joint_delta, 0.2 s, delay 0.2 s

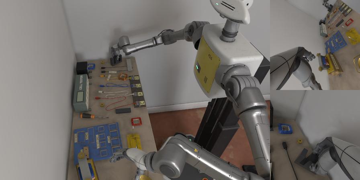R joints 8 56 -16 83 19 -66 76, 557 -684 69, 1 -1 -100, 51 -86 2, 24, tips 15 29 134, 27 69 135, 9 70 135, -10 45 61. L joints 6 77 1 125 75 -53 -31, 580 430 341, 47 18 -87, -50 86 -8, 104, tips 9 10 133, 25 -112 135, 6 -113 135, -11 -113 131. Torso joints 916. Base. Camera 592 756 1109, -10 -70 -71, -99 14 0

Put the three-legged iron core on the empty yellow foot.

R496575556615575395482485t505541482i496481493m497478490r499502499 L497500502500500501499500t500500500i500500500m500500500r500500500 T501 B500500500
